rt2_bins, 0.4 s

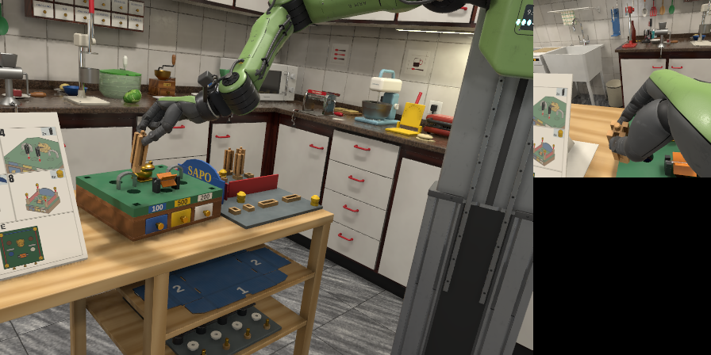R 345 -659 1033, 56 -37 -74, -32 -92 21, 6, tips 15 32 124, 16 61 125, 7 45 63, -10 43 56. Base. Camera 979 -26 1225, -85 -45 -28, -49 86 12

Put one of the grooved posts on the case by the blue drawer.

0 129 128 118 137 128 134 255 129 128 128 128 129 129 128 128 128 128 128 128 128 128 128
